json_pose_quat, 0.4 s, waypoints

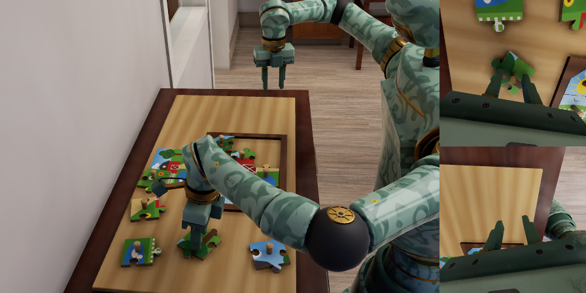R 435 -302 1027, -1 0 -100, -96 -26 1, 38. L 568 266 957, 12 -2 -99, -9 -100 1, 37. Base. Camera 399 927 1655, 14 -81 -57, -99 -14 -5
{"right": {"position": [0.435, -0.302, 1.027], "rotation": [0.001, 0.795, -0.606, -0.004], "gripper": 0.038}, "left": {"position": [0.568, 0.266, 0.957], "rotation": [0.007, 0.997, -0.044, 0.063], "gripper": 0.037}, "base": [0.000, 0.000, 0.000]}

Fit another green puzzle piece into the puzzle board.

{"left": {"position": [0.568, 0.266, 0.958], "gripper": 0.000}}
